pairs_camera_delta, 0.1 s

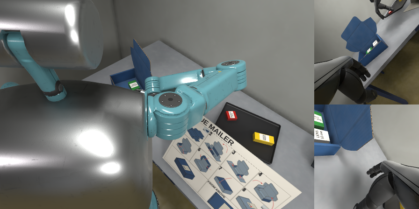R 45 22 906, 5 76 64, 58 -54 60, 96, tips 15 -12 123, 21 105 124, 4 106 126. L -445 -9 890, 0 46 89, -74 60 -31, 36, tips 15 -21 124, 21 -73 126, 4 -72 125. Base. Camera 1622, 1 -62 -79

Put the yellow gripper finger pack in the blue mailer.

R: position x=+49 y=-7 z=+6 rotation rx=-0.8 ry=+6.1 rz=+7.7 thumb thumb_x=+0 thumb_y=+0 thumb_z=+1 index index_x=+0 index_y=-1 index_z=+0 middle middle_x=+0 middle_y=+0 middle_z=+0 | L: position x=+0 y=+0 z=+0 grip=+1 thumb thumb_x=+0 thumb_y=+1 thumb_z=+0 index index_x=+0 index_y=+0 index_z=+0 middle middle_x=+0 middle_y=+0 middle_z=+0 | base forward=+0 left=+0 turn_left=+0.0
